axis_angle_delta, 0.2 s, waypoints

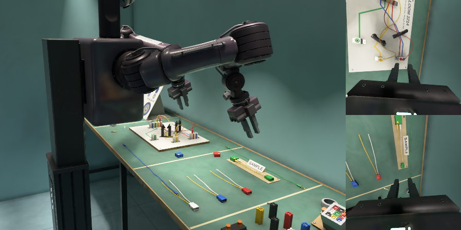R 504 -238 195, 38 -18 -91, 92 0 39, 24. L 503 248 195, 39 18 -90, 92 0 39, 24. Base. Camera -262 -1001 526, 47 84 -25, 87 -49 2

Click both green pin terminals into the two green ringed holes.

right position: 0.0 -0.1 -0.1; rotation: 0.84 0.54 -0.02 0.1
left position: 0.0 -0.1 0.0; rotation: 0.90 0.44 -0.06 0.1
base: 1.9 -5.5 0.0
